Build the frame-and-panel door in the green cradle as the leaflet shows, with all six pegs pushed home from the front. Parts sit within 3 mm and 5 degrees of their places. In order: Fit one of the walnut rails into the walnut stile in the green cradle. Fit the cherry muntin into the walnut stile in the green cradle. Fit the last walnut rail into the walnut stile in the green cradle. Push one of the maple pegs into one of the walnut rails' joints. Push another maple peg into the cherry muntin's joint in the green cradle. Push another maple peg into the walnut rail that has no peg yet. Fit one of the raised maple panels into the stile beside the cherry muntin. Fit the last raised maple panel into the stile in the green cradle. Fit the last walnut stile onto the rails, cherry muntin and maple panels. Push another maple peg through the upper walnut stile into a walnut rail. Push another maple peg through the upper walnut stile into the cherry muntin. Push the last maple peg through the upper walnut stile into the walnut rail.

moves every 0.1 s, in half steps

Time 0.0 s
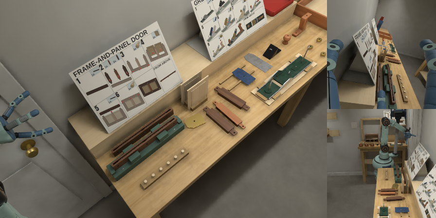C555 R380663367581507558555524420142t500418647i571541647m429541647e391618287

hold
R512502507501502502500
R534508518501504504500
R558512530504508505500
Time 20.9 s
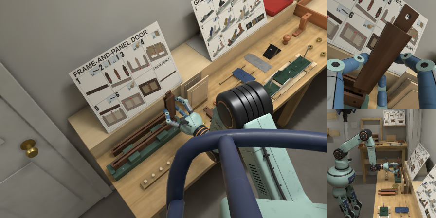C555 R488713399439500579579500561048t500467647i527516647m473517647e533628336

R504510501
R501508504
R499508504
R497510505
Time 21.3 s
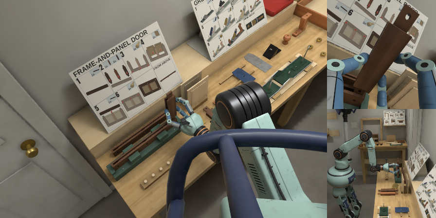C555 R489715400439499579579500561048t500467647i527516647m473517647e533630337

R499510502
R500512500
R501512498
R501512498
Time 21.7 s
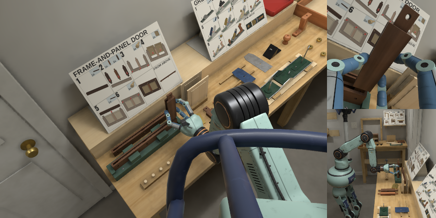C555 R489717400439499579579500561048t500467647i527516647m473517647e533632339

R499510498
R500510500
R500512500
R502512499
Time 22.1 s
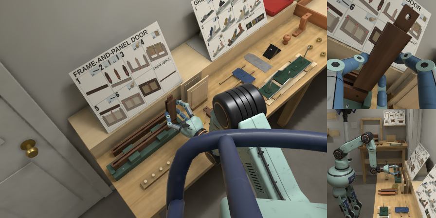C555 R489720400439499579579500561048t500467647i527516647m473517647e532635340

R500512500
R500510500
R500508500
hold
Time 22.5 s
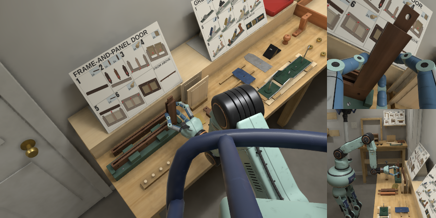C555 R489722400439499579579500561048t500466647i527516647m473517647e532637341

R502502499498502501500
hold
R500502500
Rt500501500i501500500m499500500
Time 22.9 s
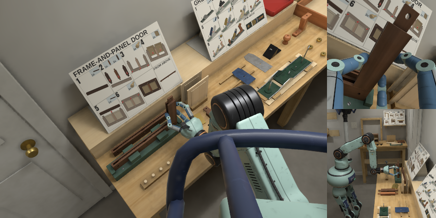C555 R489722400439499580580501561048t500466647i527516647m474517647e532637341

Rt500501500i499500500m500499500
Rt500498500i501501500m498501500
Rt500497500i503501500m496501500
Rt500492500i509504500m490505500
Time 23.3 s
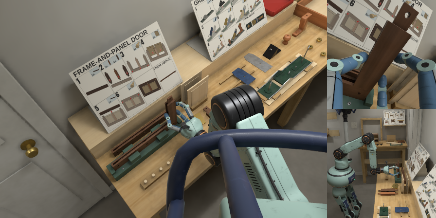C555 R489722400439500580580501561053t500463647i529517647m472518647e532637341

Rt500488499i511505500m487506499
Rt500493499i508504500m491504499
Rt500498499
Rm499500500
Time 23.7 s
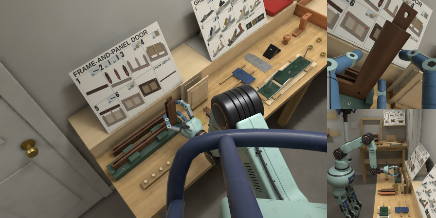C555 R489722400439500580580501561075t500454646i539522647m461523647e532637341

Rt500501500
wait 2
R515500479t500489500i510506500m491505500
R530502460501498496500t500478500i520512500m480511500
R534504459504496476500t500480500i519511500
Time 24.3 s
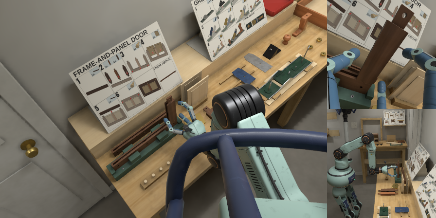C555 R492722396439500579579500561095t500443647i548528648m452528647e533636341

R533506468506494455500t500488499i512507499
R526510480509490442500t500495500
R520512488510488437500t500498500m498501500
R517514495508488433500
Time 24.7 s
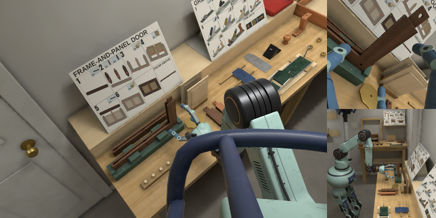C555 R498725391438520576568466564121t500431647i560534647m441534647e539626337

R516514498509486435500
R518514497507486436500
R518514499507486436500
R519514501507482436500
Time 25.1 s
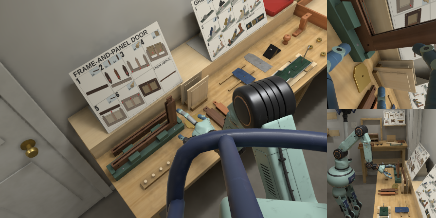C555 R502729390447544572537435567122t500431647i560535647m440534647e541617329

R522514504507480434500
R524512506507478434500
R524512506505476436500
R527512509503472437500
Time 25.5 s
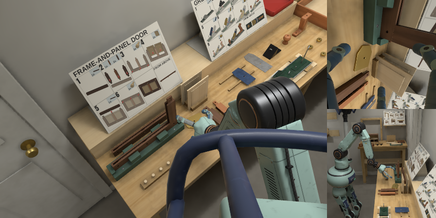C555 R508732391461563567491425565122t500431647i560535647m440534647e542611323

R532512510501468437500
R537510513500464440500
R539512514498460442500
R544512517495454443500
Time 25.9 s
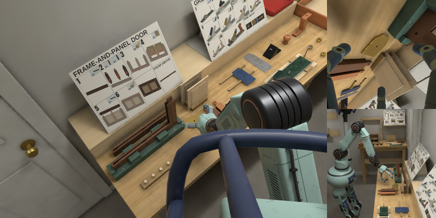C555 R516735393476577559443440555122t500431647i560535647m440534647e543609321

R547510518493452446500
R549508520492450450500
R553508520491448453500
R558508523489444453500
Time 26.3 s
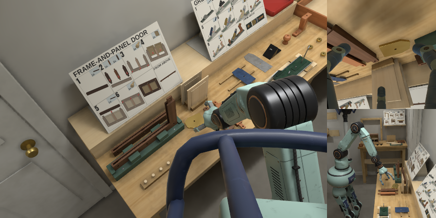C555 R526738396487587547409471529122t500431647i560535647m440534647e546609323

R561508525488442458500
R563508526487438462500
R563508526486438466500
R565508524485438469500
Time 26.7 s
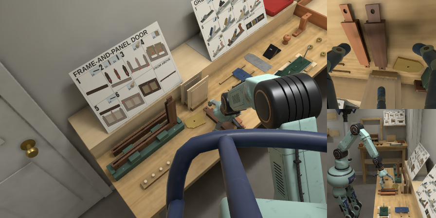C555 R540740401495594534401499486122t500431647i560535647m440534647e551613328

R560506523484440473500
R550506517488448480500
R541506513490458486500
R529504508493470491500
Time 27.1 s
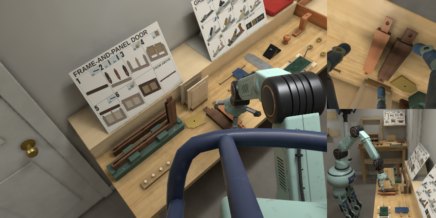C555 R551741405498597523415510449122t500431647i560535647m440534647e556616332

R521502507496480495500
R509500504497490497500
R502500501
hold
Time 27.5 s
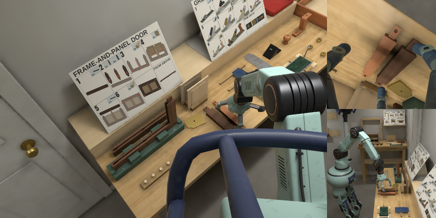C555 R554741406498598521420511441122t500431647i560535647m440534647e558617333

hold
Rt500519502i486492502m513493502
Rt500520502i483490502m517491502
Rt500517501i484491501m516491501
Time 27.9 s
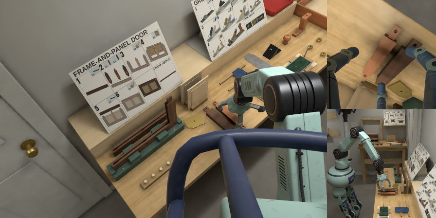C555 R554741405498598521420511441091t500448649i547527648m453528649e558617333

Rt500510499i489494499m511494499
Rt500507498i493496498m507496498
Rm505497498
hold
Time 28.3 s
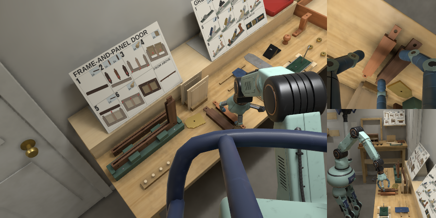C555 R554741405498598521420511441071t500457647i538522646m462522646e558617333

Ri499499500m501499500
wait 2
R493498512494500500500
R486496525485500500500
R479494537479500500500
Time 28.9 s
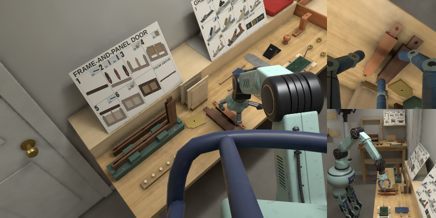C555 R552741408499599516420508440070t500457647i537522647m462522647e557620335

R476496540477500498500
R479508535479500498500
R486520523485500498500
R495526512
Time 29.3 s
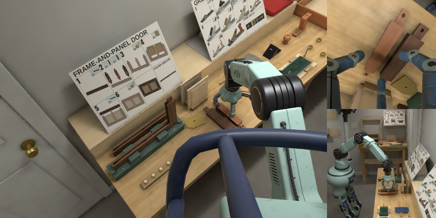C555 R548742414500600500420500440070t500457647i537521647m462522647e555631343

R499526502
R500516500
hold
hold
hold
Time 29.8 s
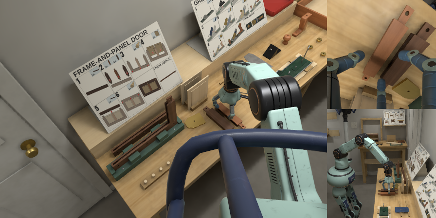C555 R548746415500600500420500440070t500457647i537521647m462522647e554633344

R500502500
R500508500
R500512500
R500512500
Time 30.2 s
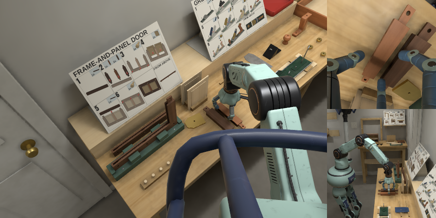C555 R548747415500600500420500440070t500457647i537521647m462522647e554634345

R500510500
R500512500
R500512500
R500512500
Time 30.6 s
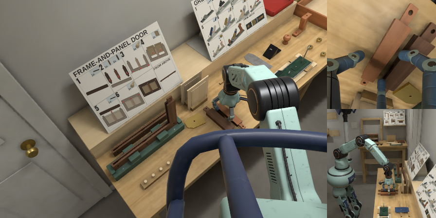C555 R548750415500600500420500440070t500457647i537521647m462522647e554636346

R500510500
R502510499
R505506503
R508502506
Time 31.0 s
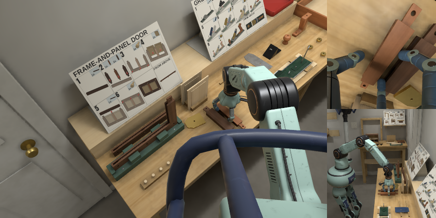C555 R549751415500600500420500439070t500457647i537521647m462522647e554637346

R508500508
R510500507
R510500506
R507502504500502500500
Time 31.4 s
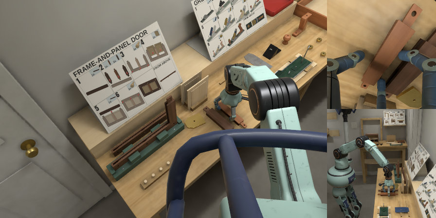C555 R550751417500600500420500440070t500457647i537521647m462522647e556638347

R503506503
R498508501
R497510497
R497510497
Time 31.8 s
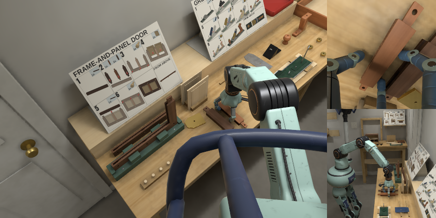C555 R550753416500600500420500440070t500457647i537521647m462522647e556639347

R498508499
R498506499
hold
hold
hold
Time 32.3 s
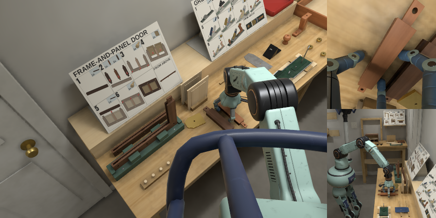C555 R550754416500600500420500440070t500457647i537521647m462522647e555639348

Rt500516500i489494500m511494500
hold
Rt500514500i489494500m511494500
Rt500506500
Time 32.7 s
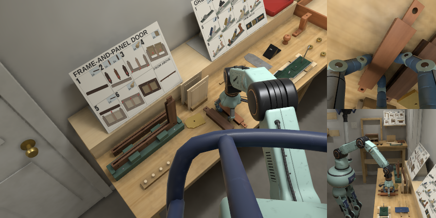C555 R550754416500600500420500440045t500472647i527516647m473516647e555639348

Rt500506500i495497500m505497500
Rt500509499i494495499m506495499
Rt500511497i493493498m507493498
R500500500t500512496i494492498m507492497
Rt500514494i494491497m506491496
Rt500515493i495490496m505490496
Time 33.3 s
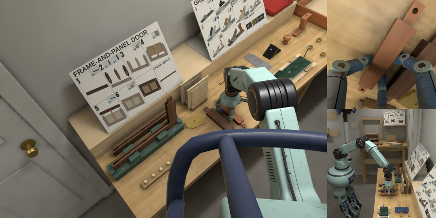C555 R550754416500600500420500440039t500474648i524515647m476515647e555639348

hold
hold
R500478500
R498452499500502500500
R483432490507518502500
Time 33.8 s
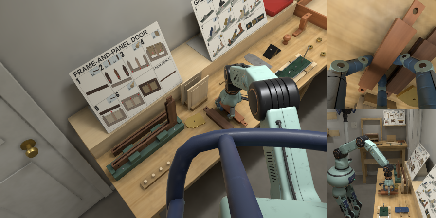C555 R550749416500600500420500441038t500474647i523515646m477515646e555636346

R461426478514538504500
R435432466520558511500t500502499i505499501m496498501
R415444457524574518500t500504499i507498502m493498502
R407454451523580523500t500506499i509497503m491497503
